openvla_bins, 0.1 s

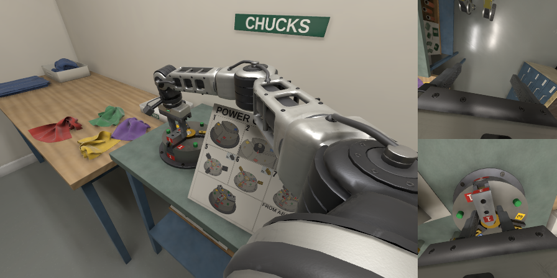R -110 -27 708, 7 75 66, -79 -36 49, 42. L -366 68 -6, 0 81 58, -61 46 -65, 110. Base. Head -53 36. Camera 1359, 0 -81 -58

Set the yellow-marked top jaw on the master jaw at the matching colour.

127 124 121 128 127 127 103 128 128 128 128 128 128 255 128 128 128 128 128
